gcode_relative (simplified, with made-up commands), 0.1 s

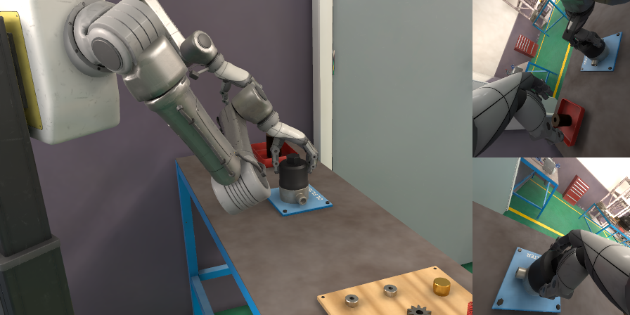R 610 -184 98, 0 0 -100, 69 -72 0, 73, tips 11 6 134, 28 92 136, 8 98 135, -11 94 131. L 678 66 232, 34 18 -92, -47 88 0, 79, tips 11 -3 134, 25 -99 135, 7 -99 136, -11 -99 131. Base. Camera -410 -979 624, 66 66 -35, 69 -72 -6

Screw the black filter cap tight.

T1 G91 G1 X-0.2 Y-0.1 Z1.0 A0.1 B0.0 C0.4 S58.1
T1 M100 (thumb) -2.0 -15.0 5.0
T1 M100 (index) 1.5 6.5 1.0
T1 M100 (middle) 1.0 4.7 1.4
T1 M100 (ring) 0.0 2.0 0.0
T2 G91 G1 X0.0 Y0.0 Z0.0 A0.0 B0.0 C0.0 S79.9
